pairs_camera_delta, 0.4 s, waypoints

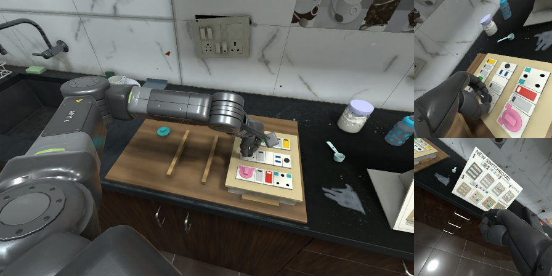R 561 298 142, 2 70 72, 38 -67 64, 0, tips 33 78 95, 28 110 121, 5 40 64, -10 38 59, -22 38 55. L 126 35 601, 3 70 72, -68 54 -50, 20, tips 15 -29 124, 24 -64 125, 5 -64 125, -10 -43 56, -22 -42 51. Base. Head 38 44. Camera 541, -2 -70 -72

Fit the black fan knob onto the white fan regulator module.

R: position x=+0 y=+0 z=-1 rotation rx=+0.0 ry=+0.1 rz=-0.1 thumb thumb_x=+0 thumb_y=+0 thumb_z=+0 index index_x=+0 index_y=+0 index_z=+0 middle middle_x=+0 middle_y=+0 middle_z=+1 ring ring_x=+0 ring_y=+0 ring_z=+0 little little_x=+0 little_y=+0 little_z=+0 | L: position x=-1 y=+7 z=+7 grip=-15 thumb thumb_x=+2 thumb_y=-20 thumb_z=-7 index index_x=-2 index_y=+10 index_z=-3 middle middle_x=+1 middle_y=+10 middle_z=-4 ring ring_x=+0 ring_y=+1 ring_z=+0 little little_x=+0 little_y=+0 little_z=+0 | base forward=+0 left=+0 turn_left=+0.0 | head pan=-0.1 tilt=+0.0
